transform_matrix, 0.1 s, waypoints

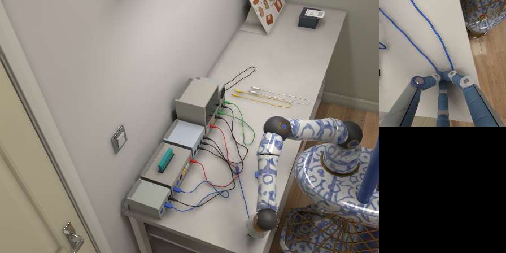R 302 410 837, 26 -31 -92, -61 68 -40, 0, tips 0 -5 147, 5 4 147, -5 4 146. Base. Camera 68 1230 2287, 35 -61 -71, -90 -43 -8
matrix: -0.744 -0.614 0.262 0.302 -0.668 0.678 -0.306 0.410 0.010 -0.403 -0.915 0.837; gripper: 0.000; thumb: 0.000 -0.005 0.147; index: 0.005 0.004 0.147; middle: -0.005 0.004 0.146
base: 0.000 0.000 0.000

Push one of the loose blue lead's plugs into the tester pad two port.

matrix: -0.758 -0.600 0.256 0.298 -0.652 0.695 -0.303 0.432 0.004 -0.397 -0.918 0.836; gripper: 0.027; thumb: 0.000 0.017 0.133; index: -0.022 -0.012 0.125; middle: 0.020 -0.011 0.126
